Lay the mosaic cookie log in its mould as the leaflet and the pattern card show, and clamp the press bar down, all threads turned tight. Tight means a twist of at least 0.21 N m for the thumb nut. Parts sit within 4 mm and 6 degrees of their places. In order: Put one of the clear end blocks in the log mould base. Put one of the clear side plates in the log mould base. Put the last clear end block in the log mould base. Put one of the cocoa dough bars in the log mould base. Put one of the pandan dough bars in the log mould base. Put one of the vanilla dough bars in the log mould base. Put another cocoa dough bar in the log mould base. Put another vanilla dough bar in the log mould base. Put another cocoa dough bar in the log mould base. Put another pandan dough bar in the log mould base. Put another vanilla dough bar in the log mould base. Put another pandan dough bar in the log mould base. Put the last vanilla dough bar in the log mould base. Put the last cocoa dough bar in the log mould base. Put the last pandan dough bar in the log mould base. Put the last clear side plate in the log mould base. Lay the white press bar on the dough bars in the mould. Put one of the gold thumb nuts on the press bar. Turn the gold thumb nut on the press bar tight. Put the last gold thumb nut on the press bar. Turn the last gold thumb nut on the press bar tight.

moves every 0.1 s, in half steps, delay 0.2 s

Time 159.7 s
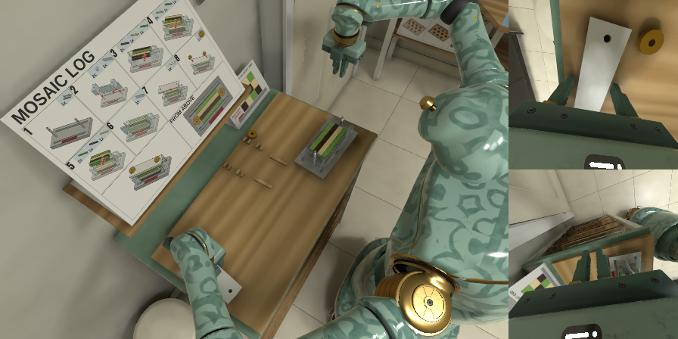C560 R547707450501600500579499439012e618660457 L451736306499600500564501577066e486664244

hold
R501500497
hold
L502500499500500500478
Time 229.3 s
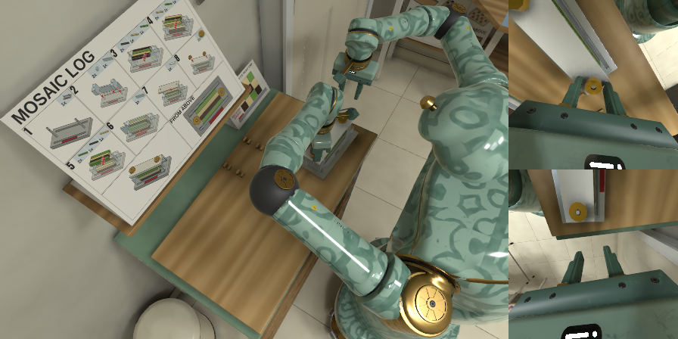C560 R552710430500600500411500545037e617673458 L525718386499600499515499401039e497647322

L500498500503384501500
L500500500503386501500
L501500497501386502500
L502498499501386502500
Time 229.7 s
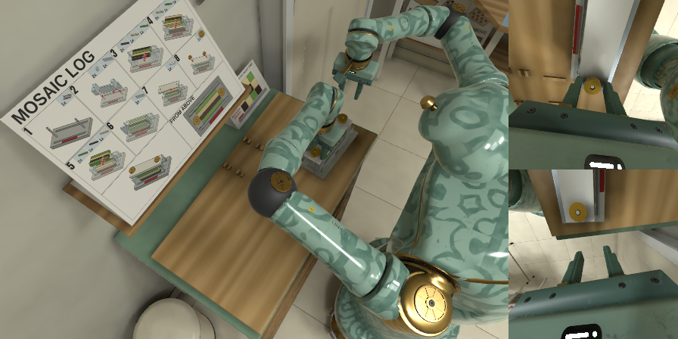C560 R552710430500600500411500545037e617673458 L525718386499600499589501455039e495650322

L502498499503386501500
L500500500503386501500
L500500500501386502500
L502498499501384502500
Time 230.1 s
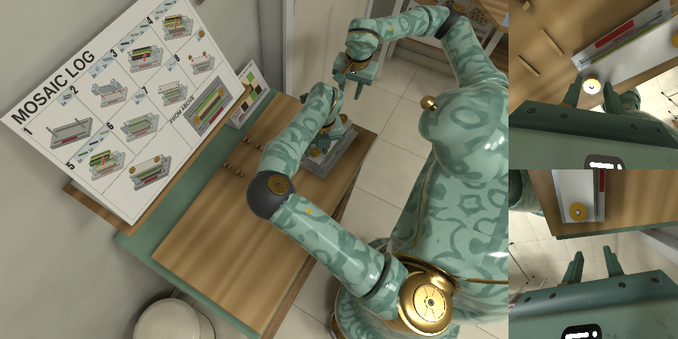C560 R552710430500600500411500545037e617673458 L526718386499600499596501526039e495651321

L502498499501384502500
L501500497501386502500
L500500500503386501500
L502500499503386501500
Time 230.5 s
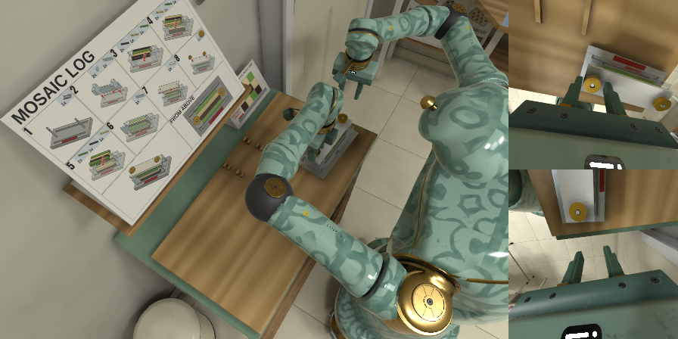C560 R552710430500600500411500545037e617673458 L526718386499600499534501594039e494655322

L500500500500386500500e493526498
L500498500500386500500
L499500498501386502500
L501498497501394502500
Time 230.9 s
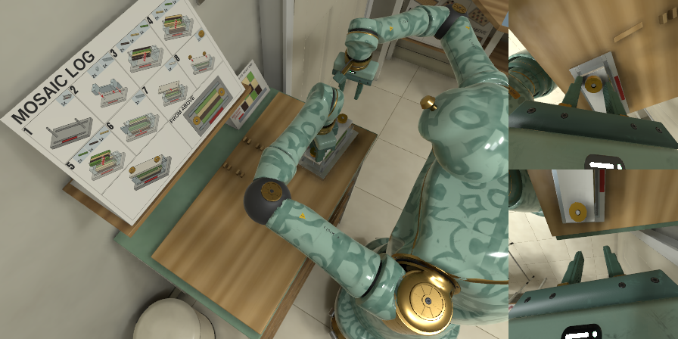C560 R552710430500600500411500545037e617673458 L526718386499600499462500593039e493658322

L502498499501432502500
L500500500500474500500
hold
hold
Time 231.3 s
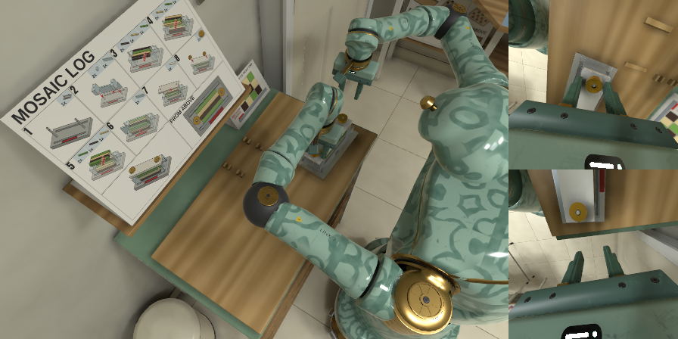C560 R552710430500600500411500545037e617673458 L525718386499600499411499546039e492662322

L502498499500500500480
hold
hold
hold
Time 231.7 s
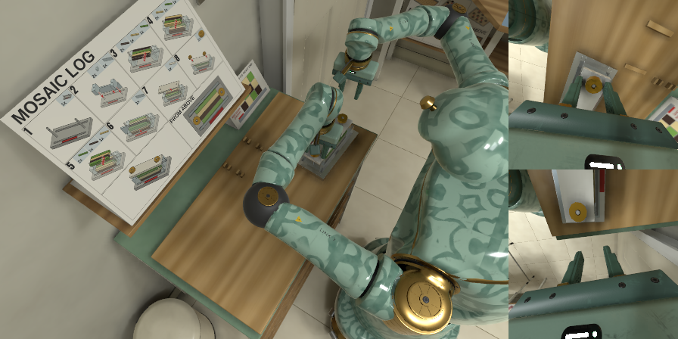C560 R552710430500600500411500545037e617673458 L525718386499600499410500544035e492662322

L502498499500508500500
L502498499500548500500
L502500499500590500490
L502500499499610498500
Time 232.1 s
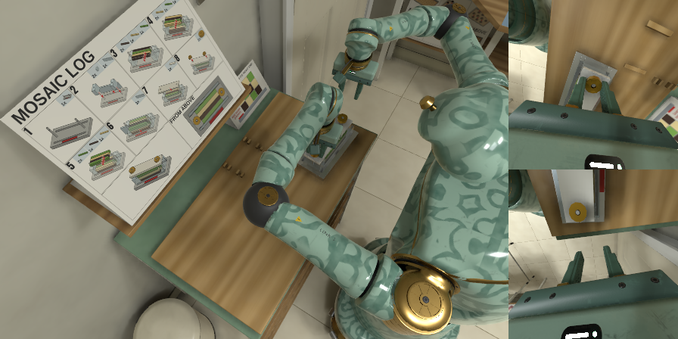C560 R552710430500600500411500545037e617673458 L525718386499600499413500549027e493661322

L502500499497614499500
L502500499497614499500
L502500499497616499500
L500500500497616499500
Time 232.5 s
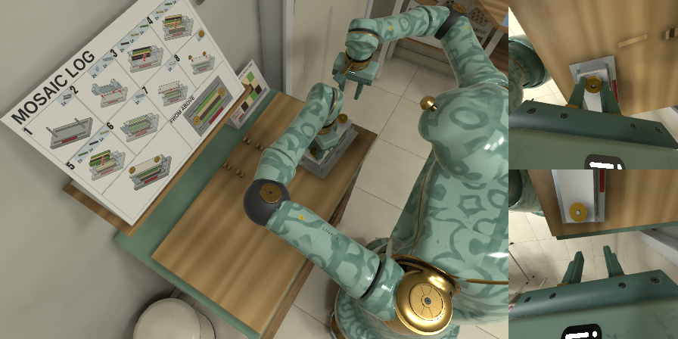C560 R552710430500600500411500545037e617673458 L525718386499600499475500597027e493657321

L500500500497614499500
L501500502497614499500
L501500502497614499500
L501500502497614499500
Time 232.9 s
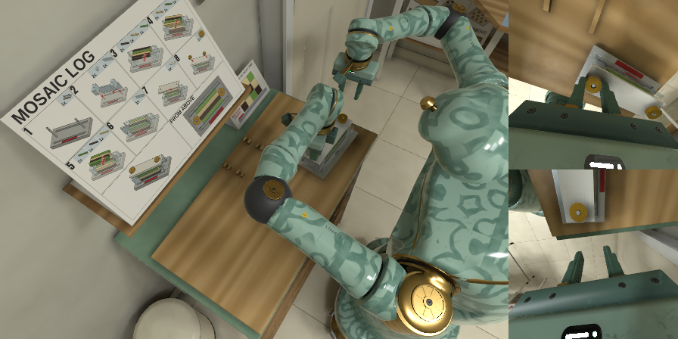C560 R552710430500600500411500545037e617673458 L525718386499600500547501588027e494654321

L503500503497616499500
L503500503499616498500
L503500503499616498500
L503500503499614498500
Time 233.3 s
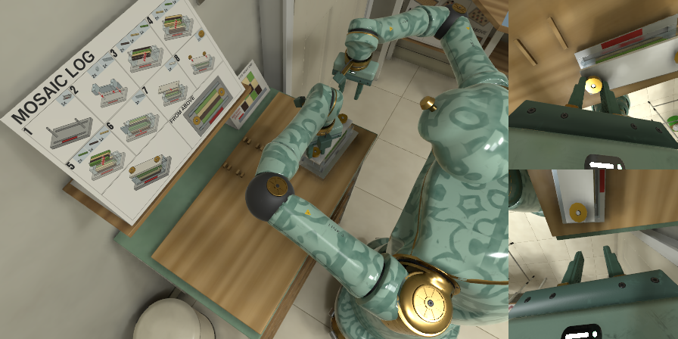C560 R552710430500600500411500545037e617673458 L525718386499600499597501524027e495651321

L505500502499614498500
L505500502499616496500
L505500502497616497500
L507500502497614497500
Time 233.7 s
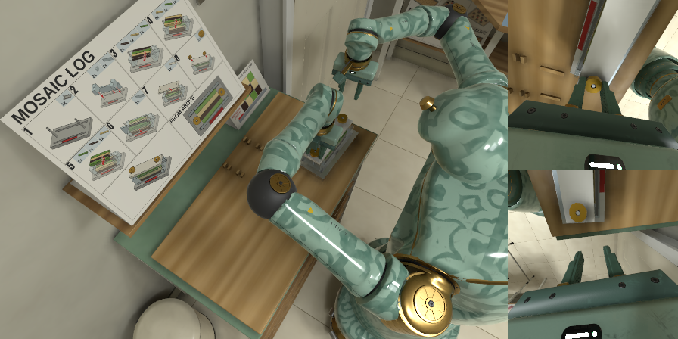C560 R552710430500600500411500545037e617673458 L525718386498600500576501435027e496648321

L507500502499614496500
L507500502499616496500
L507500502497616497500
L506500500497616497500
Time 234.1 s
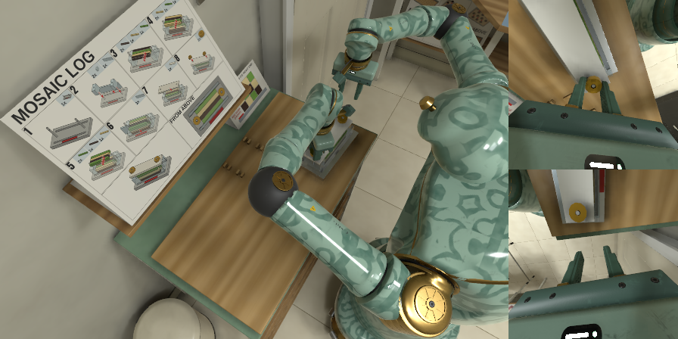C560 R552710430500600500411500545037e617673458 L525718386498600500512500401027e496647321

L508500499497616497500
L508500499497614497500
L506500498497606499500
L506500498497568499500
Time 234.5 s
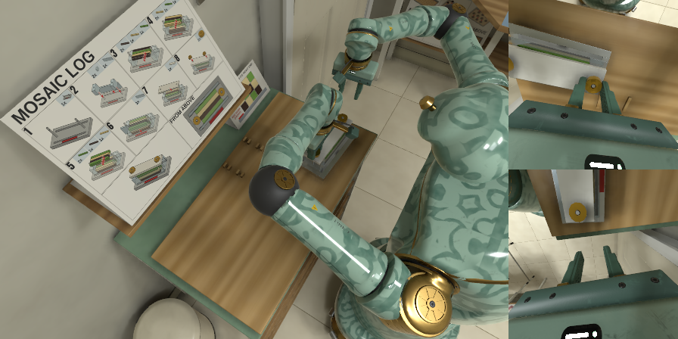C560 R552710430500600500411500545037e617673458 L525718386498600500433499426027e497646321

L506498498497526499500
hold
hold
L506498498497498499512
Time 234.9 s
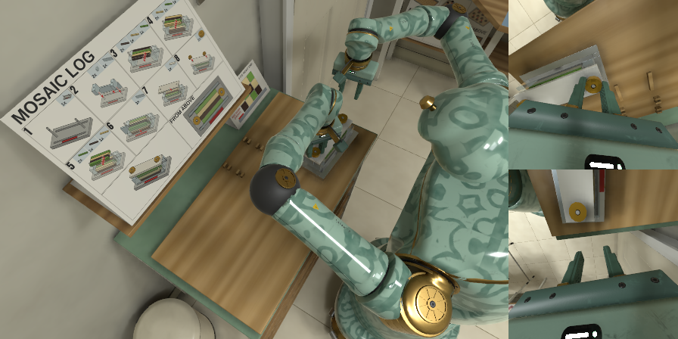C560 R552710430500600500411500545037e617673458 L525718386499600500405499468027e497645322

hold
hold
hold
L499500498500492500500
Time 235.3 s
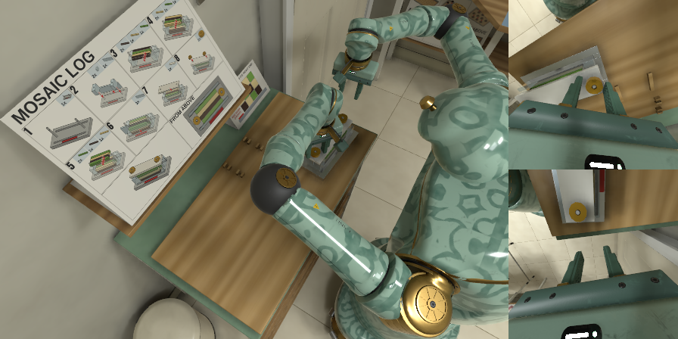C560 R552710430500600500411500545037e617673458 L526718386499600499405499468039e498645322

L499500498501454502500
L502500499501410502500
L502498499501388502500
L500498500501386502500
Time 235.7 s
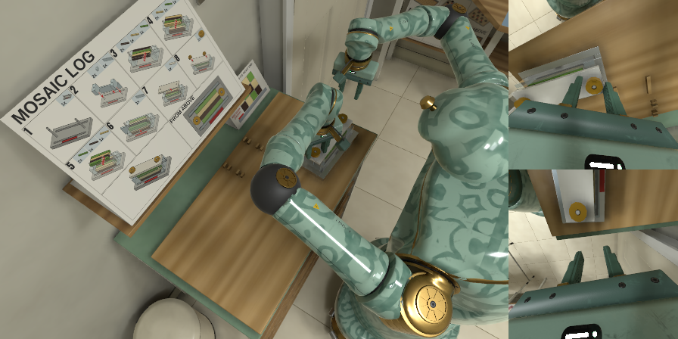C560 R552710430500600500411500545037e617673458 L525718386499600499411499455039e497645322

L500500500503386501500
L502500499503386501500
L501498497501386502500e493514498
L502498499501386502500
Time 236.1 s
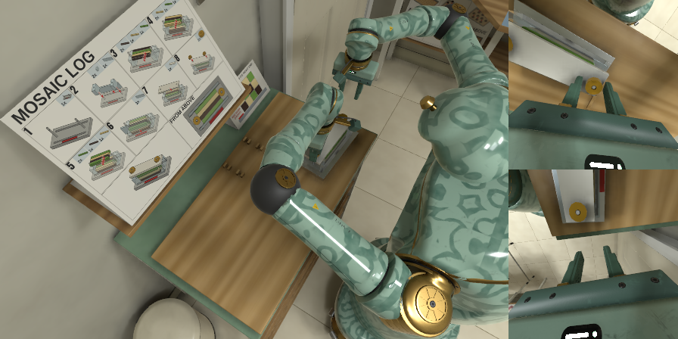C560 R552710430500600500411500545037e617673458 L525718386499600499473499404039e497646322

L500500500503384501500
L500500500503384501500
L501500497501386502500
L500498500501386502500
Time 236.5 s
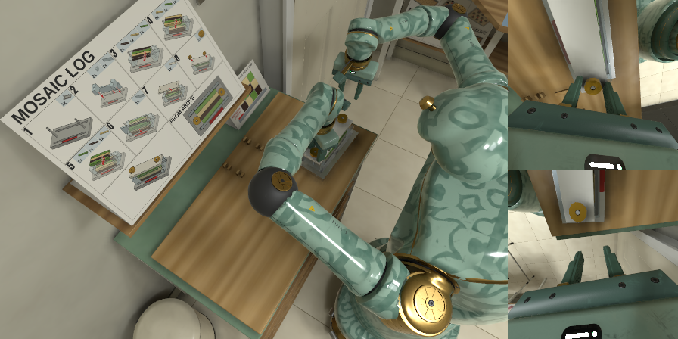C560 R552710430500600500411500545037e617673458 L526718386499600499554500416039e496649322

L500498500501386502500
L499498498503386501500
L502500499503386501500
L502500499501386502500
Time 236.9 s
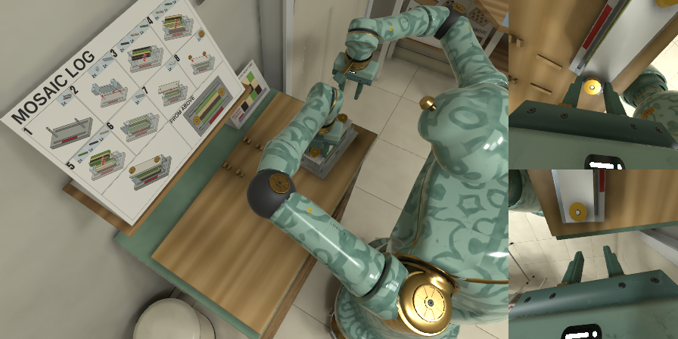C560 R552710430500600500411500545037e617673458 L525718386499600499599501485039e495650322

L502500499501384502500
L502498499501384502500
L499498498501386502500
L500500500501386502500
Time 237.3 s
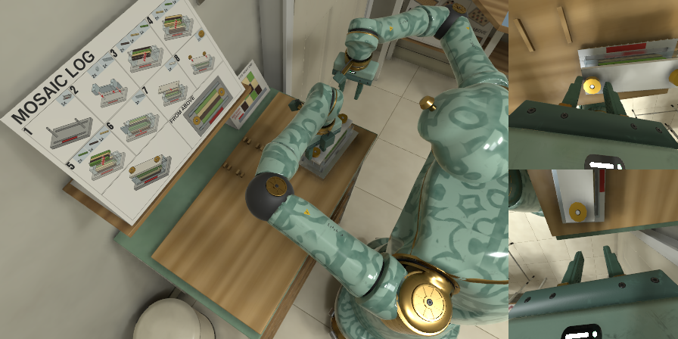C560 R552710430500600500411500545037e617673458 L526718386499600499577501564039e494653322

L502500499503384501500
L502500499503386501500
L499500498501386502500
L500498500501384502500
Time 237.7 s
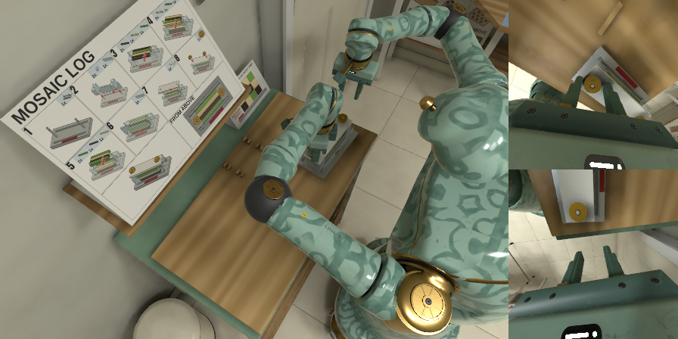C560 R552710430500600500411500545037e617673458 L526718386499600499503501600039e493656322

L502498499500384500500
L502498499501394502500
L499500498501434502500
L502500499500474500500
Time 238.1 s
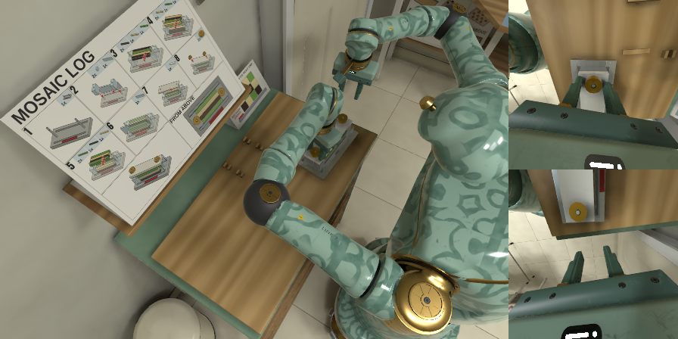C560 R552710430500600500411500545037e617673458 L526718386499600499427500569039e493659322

hold
hold
L500498500500502500480
hold
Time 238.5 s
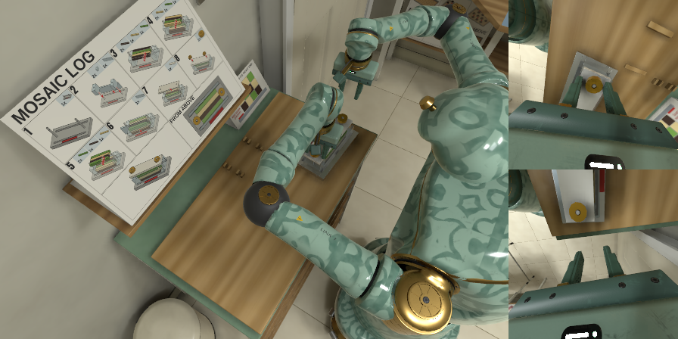C560 R552710430500600500411500545037e617673458 L526718386499600499410500543039e493661322

hold
hold
L501500497500508500500
L501500497500548500500
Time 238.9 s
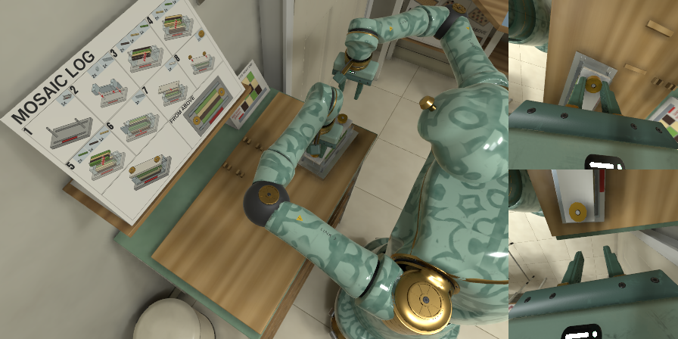C560 R552710430500600500411500545037e617673458 L525718386499600499410500544027e493661322

L501500497499590498500
L501500497499610498500
L502500499499614498500
L502500499497614499500
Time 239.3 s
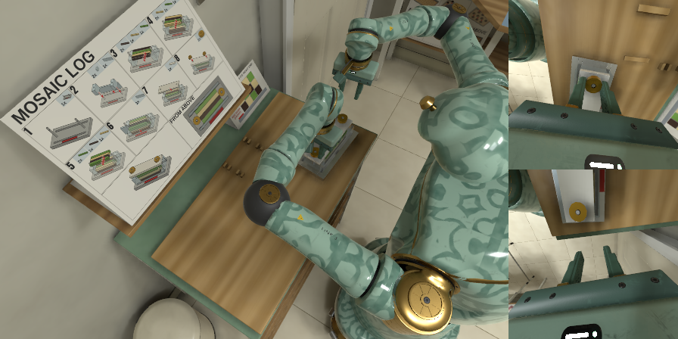C560 R552710430500600500411500545037e617673458 L525718386499600499430500571027e493659322

L500500500497614499500
L500500500497616499500
L500500500497616499500
L501500502497614499500
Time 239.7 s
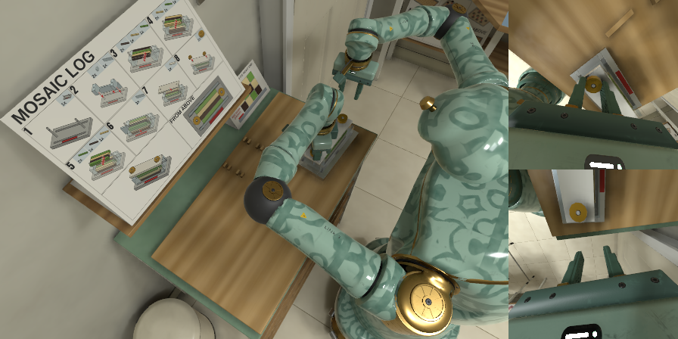C560 R552710430500600500411500545037e617673458 L526718386499600500506501600027e494655321

L501500502497614499500
L501500502499614498500
L501500504499616498500
L501500504499616498500
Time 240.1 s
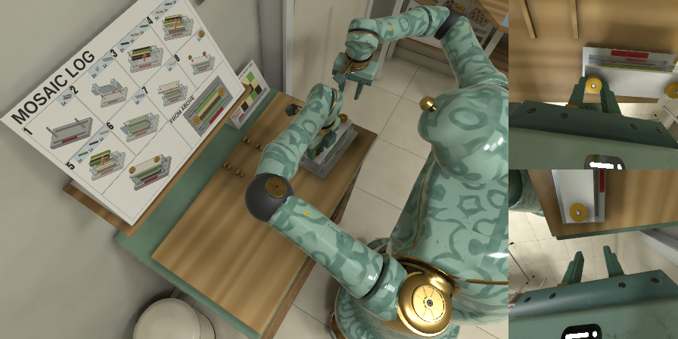C560 R552710430500600500411500545037e617673458 L525718385499600499579501562027e494652321

L503500503499614498500
L504500505499614498500
L504500505499616498500
L506500504499616498500
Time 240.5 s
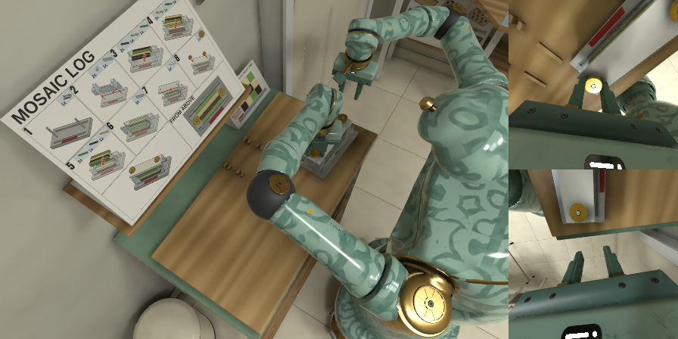C560 R552710430500600500411500545037e617673458 L525718385498600499596501472027e496649322

L506500504499616496500
L507500502499614496500
L507500502499614496500
L507500502499616496500
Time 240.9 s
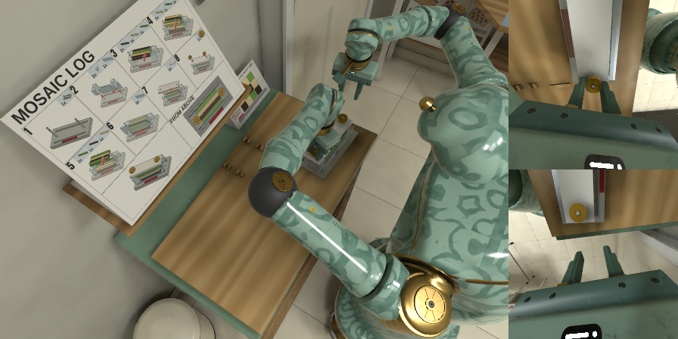C560 R552710430500600500411500545037e617673458 L525719386498600499551500414027e496647322

L507500502497616497500
L508500499497614497500
L508500499497614497500
L508500499497616497500
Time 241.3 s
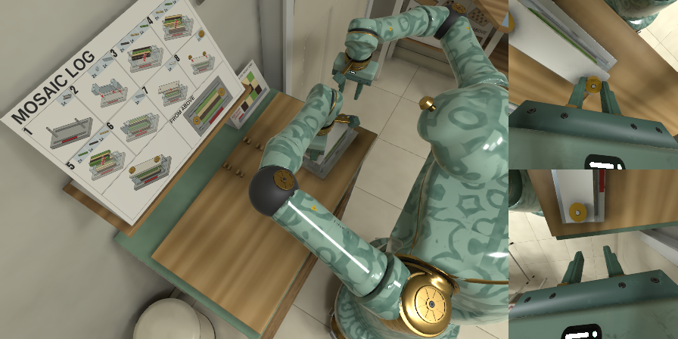C560 R552710430500600500411500545037e617673458 L525719386498600500460499408027e497646322

L508500497497608497500
L506500498497568499500
L506500498497526499500
hold
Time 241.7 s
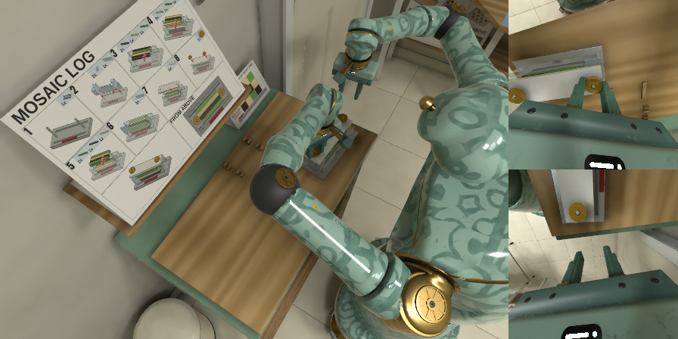C560 R552710430500600500411500545037e617673458 L525719386499600500407499463027e497645322

hold
L506500498497498499512
hold
hold
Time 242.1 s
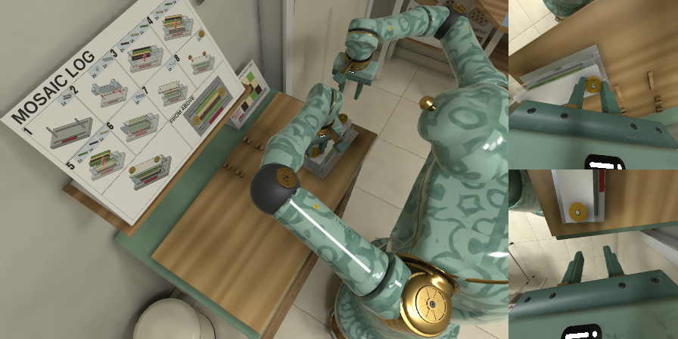C560 R552710430500600500411500545037e617673458 L525719386499600500405499468027e497645322

hold
L499498498500492500500
L501498497501454502500
L502498499501410502500
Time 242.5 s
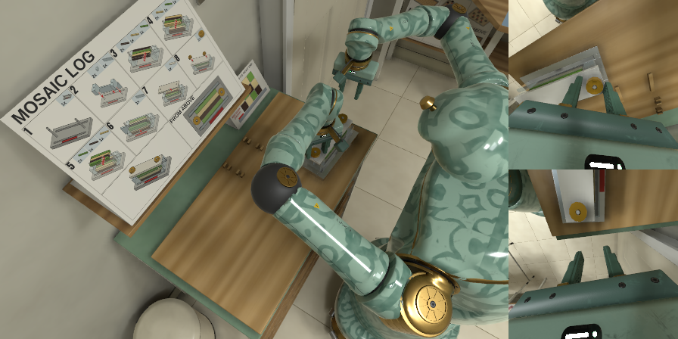C560 R552710430500600500411500545037e617673458 L526719386499600499405499468039e498645322

L502500499503390501500
L500500500503386501500
L499498498501386502500
L500498500501384502500
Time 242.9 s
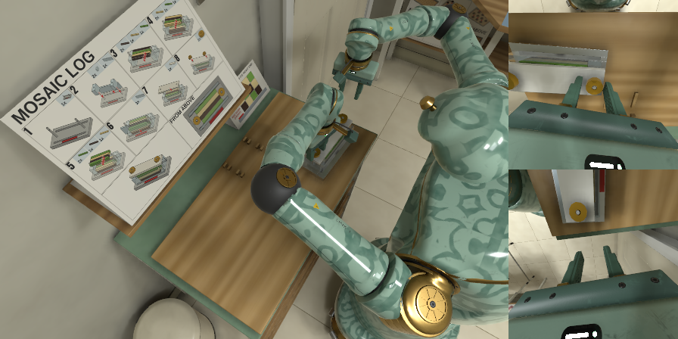C560 R552710430500600500411500545037e617673458 L526719386499600499436499424039e497646322

L502500499503384501500e493514498
L502500499503384501500
L499498498500386500500
L500498500501386502500
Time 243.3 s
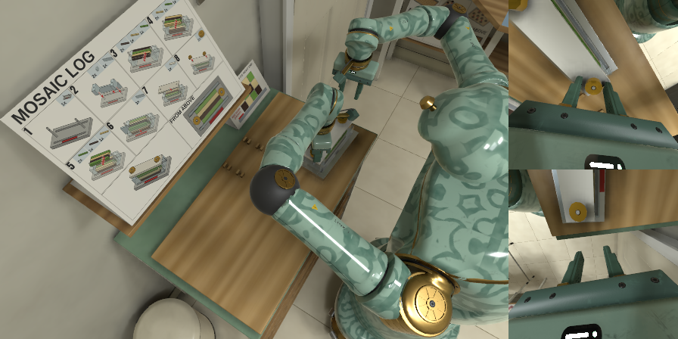C560 R552710430500600500411500545037e617673458 L526719386499600499515499401039e497647322

L502500499501386502500
L502500499503386501500
L500498500503386501500
L499498498501386502500
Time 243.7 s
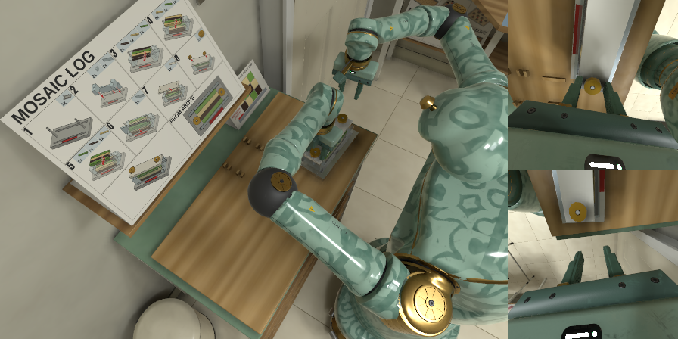C560 R552710430500600500411500545037e617673458 L526719386499600499584500445039e496649322

L499500498501386502500
L502500499501384502500
L502500499501384502500
L502498499501386502500
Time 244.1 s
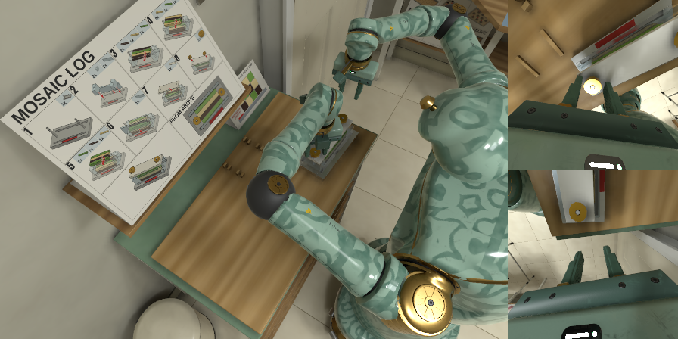C560 R552710430500600500411500545037e617673458 L525719386499600499596501526039e495651322

L502498499501386502500
L500500500501386502500
L500500500501386502500
L500498500503386501500
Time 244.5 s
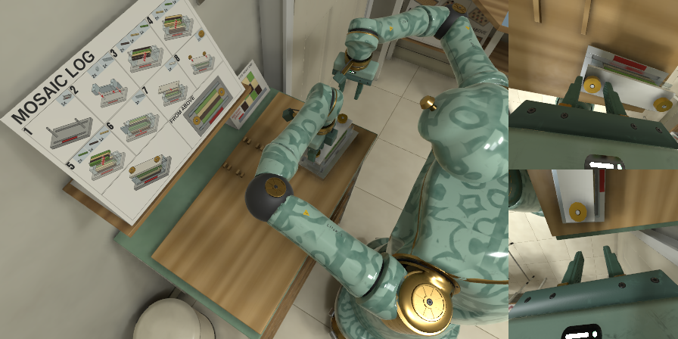C560 R552710430500600500411500545037e617673458 L526719386499600499544501590039e494654322

L502498499503384501500e493524498
L501500497501384502500
L501500497501386502500
L500500500501394502500
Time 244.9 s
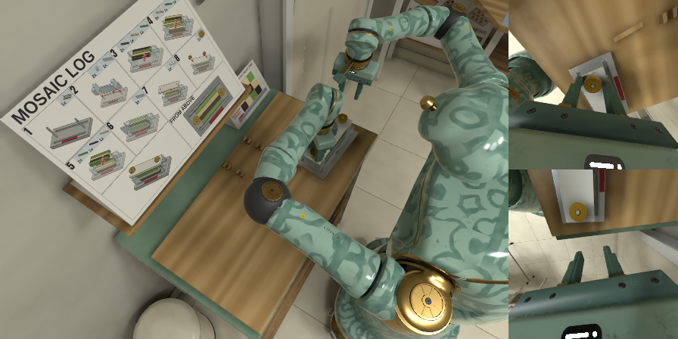C560 R552710430500600500411500545037e617673458 L525719386499600500462500593039e493657321

L500500500500432500500
L500498500500474500500
L502498499
hold
